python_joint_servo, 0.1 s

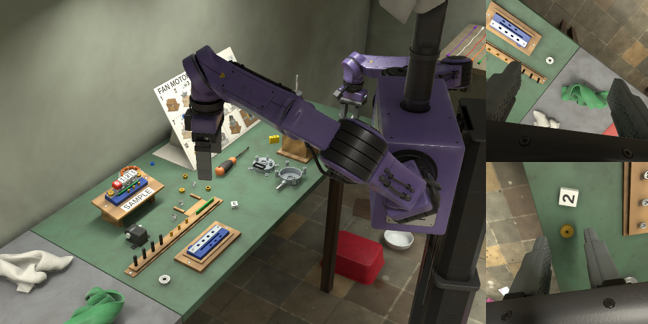R joints 97 139 72 115 50 96 -116, 166 -606 892, 0 1 -100, 90 -43 0, 37. L joints 151 38 48 89 -8 -117 74, 488 235 1240, 0 0 -100, 0 100 0, 94. Torso joints 783. Base. Camera 254 1236 1916, 13 -82 -55, -99 -15 -1
right.servo_j([1.699, 2.425, 1.248, 2.011, 0.875, 1.679, -2.017])
right.gripper.move(0.037)
left.servo_j([2.632, 0.668, 0.837, 1.555, -0.133, -2.035, 1.294])
left.gripper.move(0.094)
torso.move(0.783)
base.move(0.000, 0.000, 0.000)

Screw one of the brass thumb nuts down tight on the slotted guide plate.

right.servo_j([1.735, 2.422, 1.149, 1.973, 0.853, 1.597, -1.993])
left.servo_j([2.633, 0.670, 0.836, 1.557, -0.134, -2.035, 1.294])
